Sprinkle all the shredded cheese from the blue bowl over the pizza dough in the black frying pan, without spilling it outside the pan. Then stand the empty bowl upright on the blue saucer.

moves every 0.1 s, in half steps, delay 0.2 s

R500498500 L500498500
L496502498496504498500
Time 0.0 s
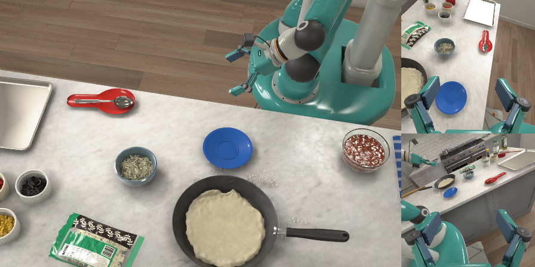C556 R525742594464531412415528545096e613703630 L522743460424565502494489599096e600701521

L493508493493510495500
L486516486487518492500
L478522481481526490500
L474526479479530487500
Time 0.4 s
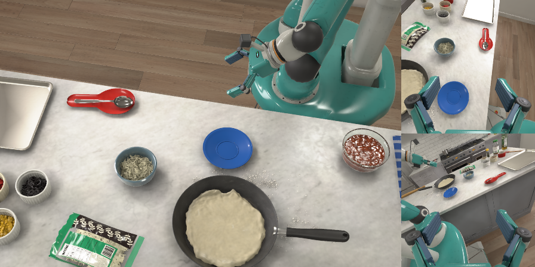C556 R525742594464531412415528545096e613703630 L519746458427568505503496600096e601701517

L472528479477530487500
L472528481477530487500
L470528482477530489497
L470528480477530489500
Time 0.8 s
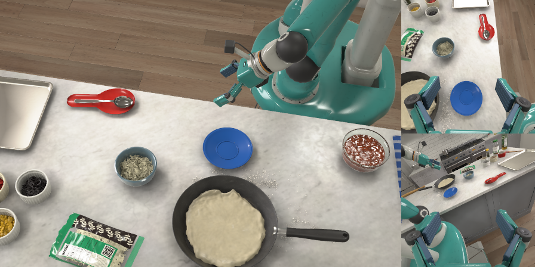C556 R525742594464531412415528545096e613703630 L514751454435575508524509597096e598700504

L472530481477530487489
L472530481477530487500
L470530480477530489488
L470528480477530489500
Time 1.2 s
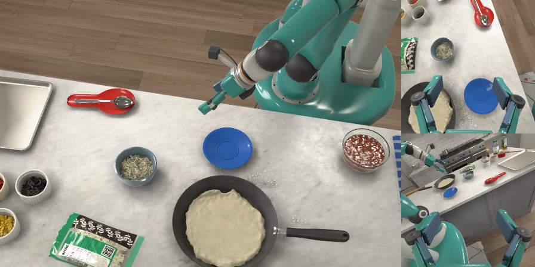C556 R525742594464531412415528545096e613703630 L507759449445583509549523584084e592700493

L470530480477528487487
L470530480477528487500
L470528480477530489488
L470528480477530489500
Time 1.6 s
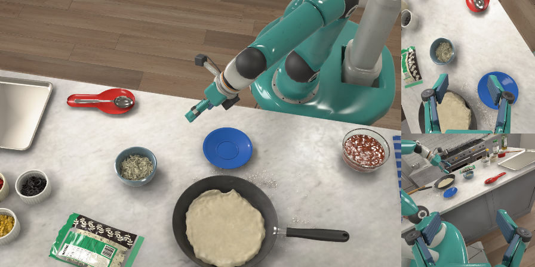C556 R525742594464531412415528545096e613703630 L500766445455589506568531567066e585702485

L470530480477530489489
L470530482477530489500
L468528482477530489488
L468528480475530489500
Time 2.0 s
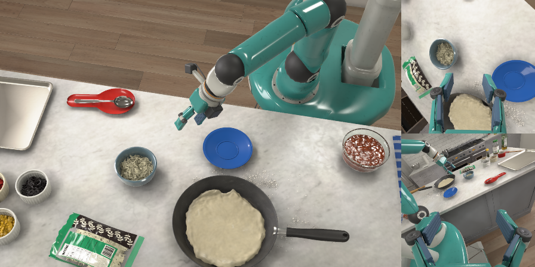C556 R525742594464531412415528545096e613703630 L494773441463593500583534544050e576704479

L468528480475530489490
L468528480477530487500
L468528480477528487500
L468530480477528489500
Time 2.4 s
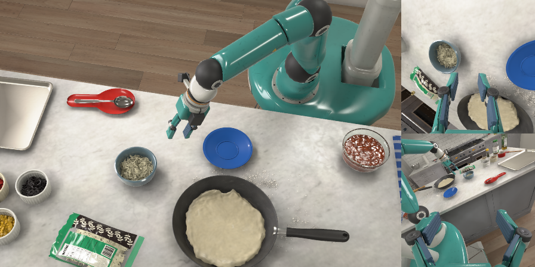C556 R525742594464531412415528545096e613703630 L486779437470595491593531518036e567707474

L468528480477530489500
L468528480477530487500
L468526480477530487500
L472524482479526489500
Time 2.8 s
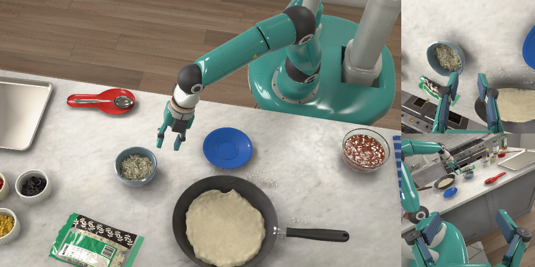C556 R525742594464531412415528545096e613703630 L480785433475595482597524495036e558711471

L477518487485520492500
L487510492490512497500
L494500497496506500500
L500498500
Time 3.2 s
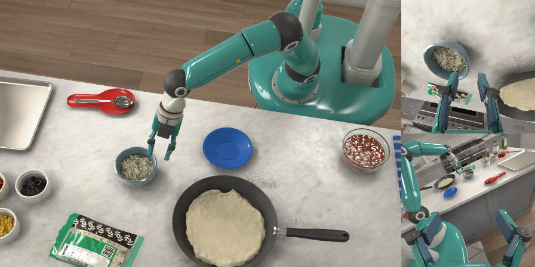C556 R525742594464531412415528545096e613703630 L475790430478594474596517477036e552714470

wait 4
L502496500
hold
L502496500
hold
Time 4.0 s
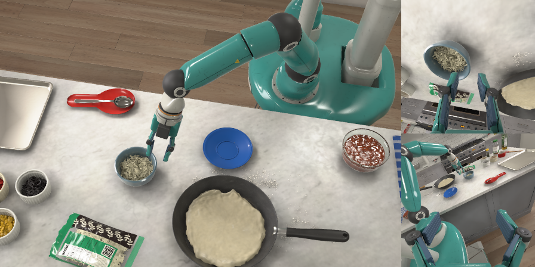C556 R525742594464531412415528545096e613703630 L475789430477594475596517477036e552714470

hold
L495524489498500500500
L489550478
L487560476
L488552482
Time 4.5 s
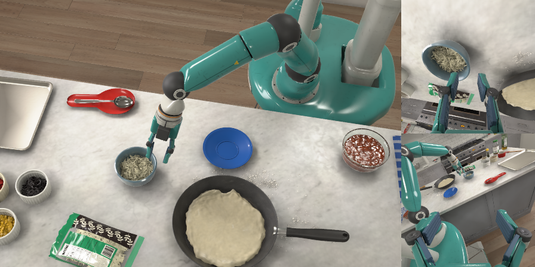C556 R525742594464531412415528545096e613703630 L474795428478594474596516477036e550716469

L493536489
L497520494
hold
L500500500
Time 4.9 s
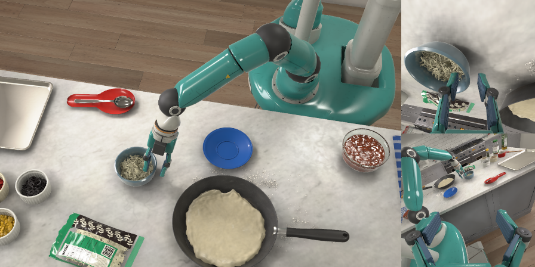C556 R525742594464531412415528545096e613703630 L472804425478594474596516477036e546719466

hold
L500496500500500500464
hold
L500498500
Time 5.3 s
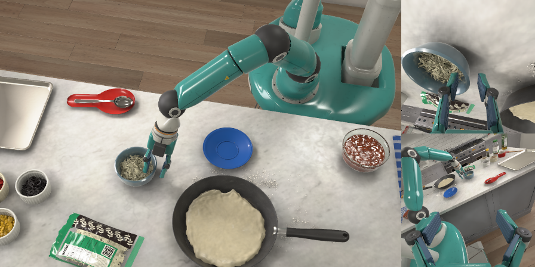C556 R525742594464531412415528545096e613703630 L472804425478594474596516477035e545719466

hold
hold
hold
hold
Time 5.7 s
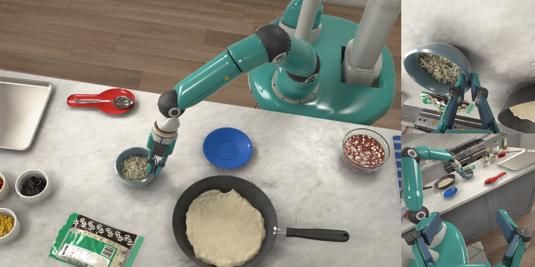C556 R525742594464531412415528545096e613703630 L472804425478594474596516477009e545719466

hold
hold
hold
L504478498
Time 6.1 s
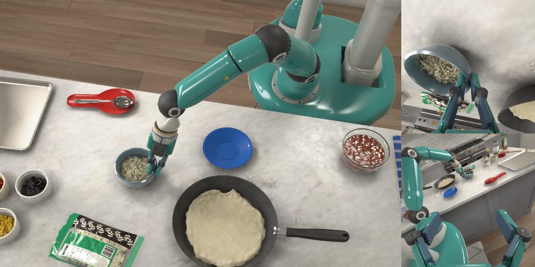C556 R525742594464531412415528545096e613703630 L472804425478594474596516477009e545719466

L509456493500502500500
L525428479500510500500
L547414463502518496500
L566416452503520492500
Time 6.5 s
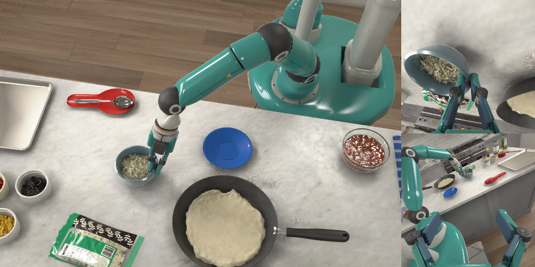C556 R525742594464531412415528545096e613703630 L476794422478594475595515472009e549717467

L579432445501520490500
L585446444502520486500
L590454442502520484500
L594462441500520482500
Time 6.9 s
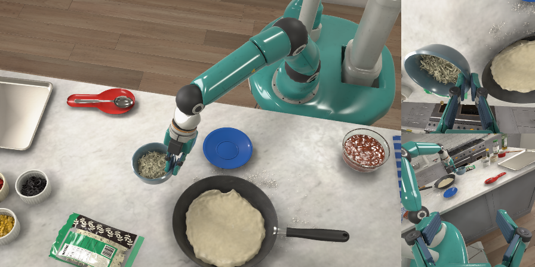C556 R525742594464531412415528545096e613703630 L490782412482596480591508459009e557714466

L596468439499520478500
L596472437499520474500
L594476437497520471500
L588480440496520469500
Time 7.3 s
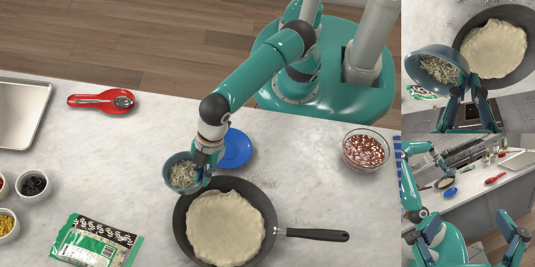C556 R525742594464531412415528545096e613703630 L513775397498598482582492444009e561714463

L577482447494520469500
L555486460495516475500
L533490476496510481500
L516494488
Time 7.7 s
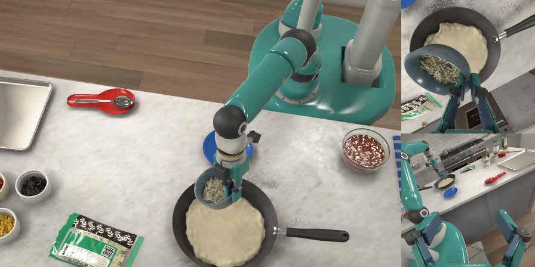C556 R525742594464531412415528545096e613703630 L526772388513597478572476435009e560717459

L504496497
hold
hold
hold
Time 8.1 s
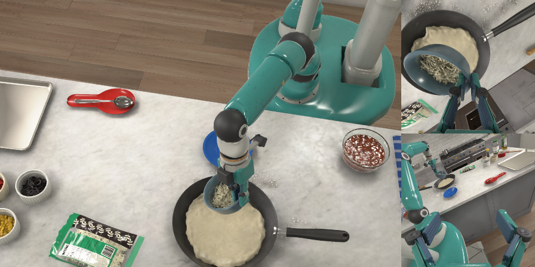C556 R525742594464531412415528545096e613703630 L528772386517596477570472434009e560718459

hold
hold
L504494498499502494500
L511490495497504488500
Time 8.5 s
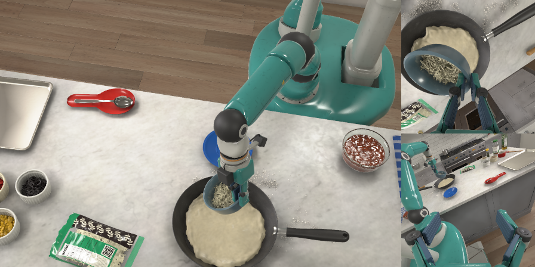C556 R525742594464531412415528545096e613703630 L528772386517596477570472434009e560718459

L515486492495506477500
L518484488489508471500
L518484488488510466500
L515484490488510464500
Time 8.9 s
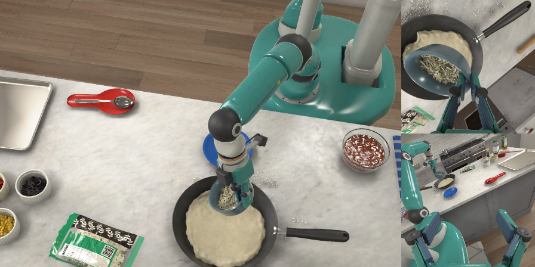C556 R525742594464531412415528545096e613703630 L531770384533589470559456433009e557719458

L513486492490510465500
L509488493490508467500
L507492495488508466500
L502494496488510464500
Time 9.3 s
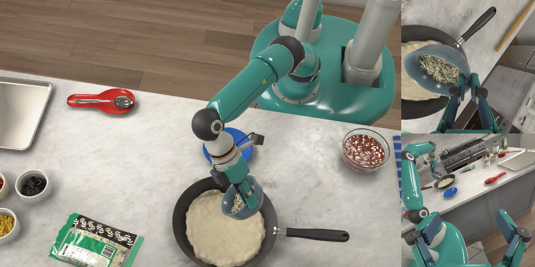C556 R525742594464531412415528545096e613703630 L533768382552575460541437434009e553721458

L500496498488510464500
L496498500490510465500
L494500501490510465500
L492502501488508466500
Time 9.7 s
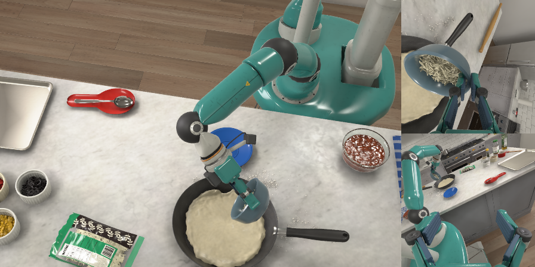C556 R525742594464531412415528545096e613703630 L533768382566555450517423438009e549724458

L487506505488508466500
L484506502490510467500
L494504483491514473500
L505500460492516481500
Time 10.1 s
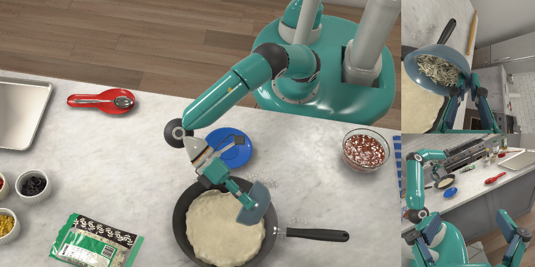C556 R525742594464531412415528545096e613703630 L531769382573536442496417444009e543728457

L494498447492518487500
L468496448491520489500
L440498465492520487500
L423498487492520487500
